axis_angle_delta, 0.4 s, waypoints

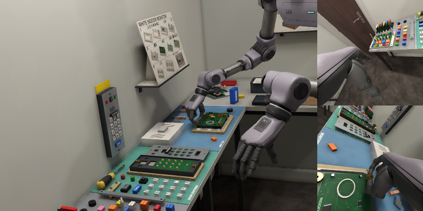R 369 -400 40, 0 0 -100, 96 27 0, 4, tips 15 32 108, 22 57 110, 5 45 63, -12 43 56, -28 40 51. L 593 425 223, 0 0 -100, -100 0 0, 96, tips 15 12 123, 26 -105 124, 5 -106 125, -16 -106 122, -40 -102 103. Base. Camera 1113 1197 706, -31 -90 -30, -93 36 -11

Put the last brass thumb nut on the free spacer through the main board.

right position: -0.3 0.2 -0.1; gripper: 0.0; thumb: 0.2 0.7 -0.2; index: -0.1 -0.9 -0.5; middle: 0.0 0.0 0.0; ring: 0.0 0.0 0.0; little: 0.0 -0.1 0.1
left position: 0.0 0.0 0.0
base: 0.0 0.0 0.0
